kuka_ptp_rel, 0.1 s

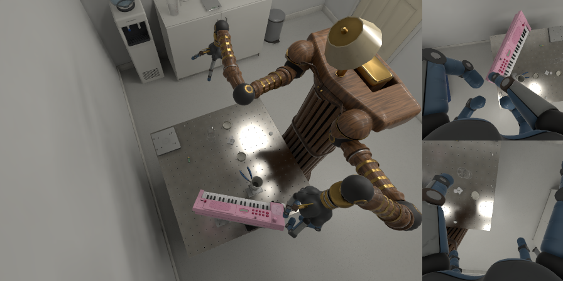R joints -24 105 72 122 77 99 -152, 496 -501 566, 17 2 -98, -61 -78 -12, 195, tips 0 -110 179, 146 0 157, 0 109 179, -146 0 157. L joints 81 107 -45 97 -74 103 -25, 595 494 846, 49 -6 -87, 51 -79 34, 15, tips 0 0 179, 34 0 132, 0 -34 133, -34 0 132. Torso joints 476. Camera 879 525 1773, -13 -41 -90, -93 36 -3

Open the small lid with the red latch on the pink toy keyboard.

R: PTP_REL {A1 -0.06, A2 0.01, A3 -0.07, A4 0.01, A5 -0.04, A6 0.04, A7 0.03}
L: PTP_REL {A1 -0.16, A2 0.51, A3 0.17, A4 -0.76, A5 0.21, A6 0.27, A7 -0.23}
L: GRIP(14.7)
SET_torso({t1 -5.5})
